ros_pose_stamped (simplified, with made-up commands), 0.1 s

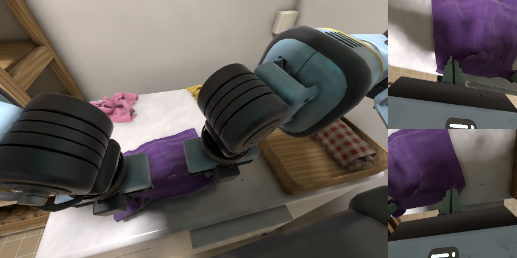R 359 -98 75, 17 1 -98, -2 -100 -2, 2. L 358 71 72, 18 0 -98, -2 -100 0, 2. Base. Camera 212 -21 390, 65 -18 -74, -26 -96 0
right_pose: {position: {x: 0.3588, y: -0.0984, z: 0.0750}, orientation: {x: -0.996, y: 0.012, z: -0.087, w: 0.007}}
right_gripper: {position: 0.0019}
left_pose: {position: {x: 0.3580, y: 0.0707, z: 0.0721}, orientation: {x: -0.996, y: 0.008, z: -0.091, w: 0.001}}
left_gripper: {position: 0.0021}
base: {forward: 0.0000, left: 0.0000, turn_left: 0.000}

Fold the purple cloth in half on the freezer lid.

right_pose: {position: {x: 0.3447, y: -0.0986, z: 0.0591}, orientation: {x: -0.998, y: 0.008, z: -0.069, w: 0.008}}
right_gripper: {position: 0.0016}
left_pose: {position: {x: 0.3430, y: 0.0709, z: 0.0562}, orientation: {x: -0.997, y: 0.008, z: -0.072, w: -0.003}}
left_gripper: {position: 0.0018}
base: {forward: 0.0001, left: -0.0001, turn_left: 0.000}
